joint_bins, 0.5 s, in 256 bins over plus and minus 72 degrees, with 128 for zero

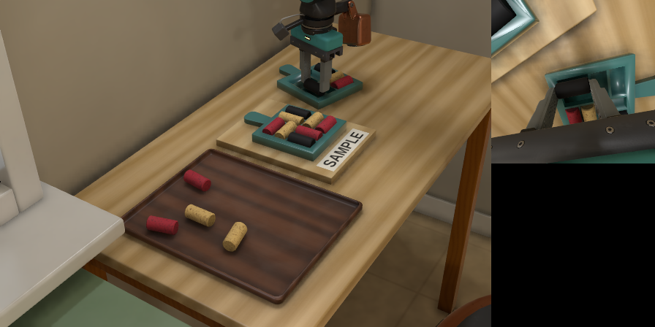R joints 35 6 105 0 69 91, 580 -368 46, 0 0 -100, 81 -59 0, 48. Camera 350 905 729, 24 -79 -57, -96 -27 -4

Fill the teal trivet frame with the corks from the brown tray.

128 128 129 128 127 128 146
